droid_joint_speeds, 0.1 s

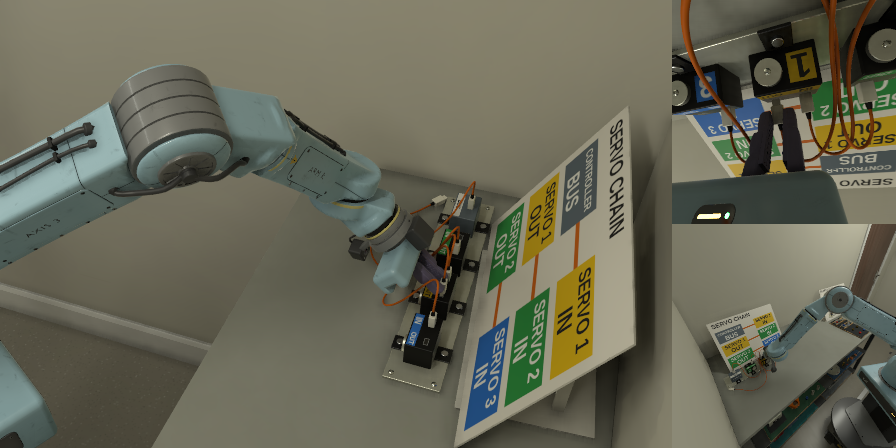R joints 33 60 26 86 -117 55 107, 686 -294 71, 34 -63 -70, 88 47 1, 12. Torso joints 541. Camera 96 -732 855, 49 54 -69, 74 -68 -1

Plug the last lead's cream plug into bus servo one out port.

[-0.01, 0.04, -0.01, -0.02, -0.02, -0.01, 0.02, 1.00, 0.000]
